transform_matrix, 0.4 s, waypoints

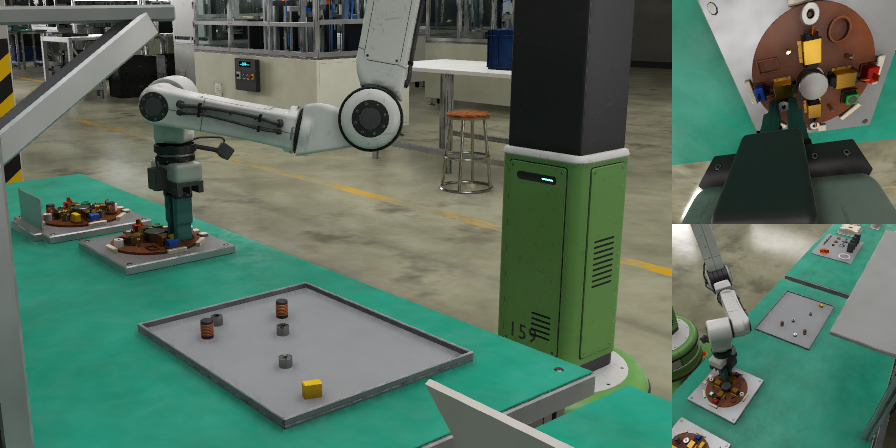R 604 -265 39, 0 0 -100, -1 -100 0, 14. Base. Camera 1264 1003 411, -60 -76 -25, -78 62 -1
matrix: 1.000 -0.013 0.005 0.604 -0.013 -1.000 0.000 -0.265 0.005 0.000 -1.000 0.039; gripper: 0.014
base: 0.000 0.000 0.000

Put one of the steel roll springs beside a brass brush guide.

matrix: 1.000 -0.022 0.001 0.605 -0.022 -1.000 0.002 -0.265 0.001 -0.002 -1.000 0.038; gripper: 0.029
